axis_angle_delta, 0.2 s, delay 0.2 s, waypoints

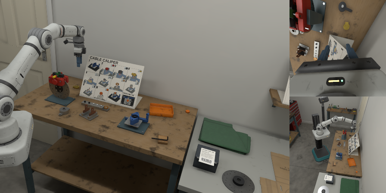R 441 591 226, 0 -1 -100, 24 97 -1, 55. Base. Camera 379 -1023 852, 29 83 -47, 95 -28 10

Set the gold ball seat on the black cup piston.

position: -2.5 6.2 -7.2; rotation: 0.18 0.04 -0.98 3.3
